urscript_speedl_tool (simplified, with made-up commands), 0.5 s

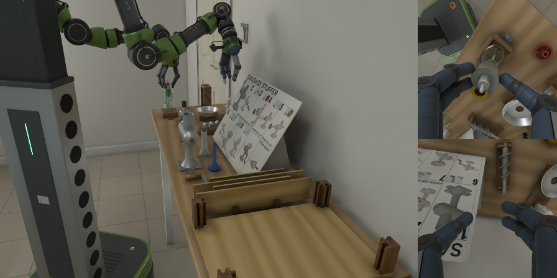R 84 293 1314, 1 100 -1, -45 2 89, 37, tips 0 -28 145, 12 26 147, -12 26 147. L -196 389 1562, -13 98 -12, 69 18 71, 33, tips 0 25 145, 12 -25 146, -12 -25 146. Base. Camera 545, 0 40 92, 100 1 0

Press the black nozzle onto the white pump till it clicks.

right: speedl(in_tool([-0.134, 0.131, 0.196, 0.01, -0.01, -0.40]), a=5)
right: rq_move(179)
right: set_thumb([0.000, 0.000, 0.000])
right: set_index([0.000, 0.000, 0.000])
right: set_middle([0.000, 0.000, 0.000])
left: speedl(in_tool([0.114, -0.051, -0.077, -0.01, -0.03, -0.16]), a=5)
left: rq_move(158)
left: set_thumb([0.000, 0.016, 0.003])
left: set_index([0.000, -0.011, 0.000])
left: set_middle([0.000, -0.011, 0.000])
set_base([0.000, 0.000, 0.000])
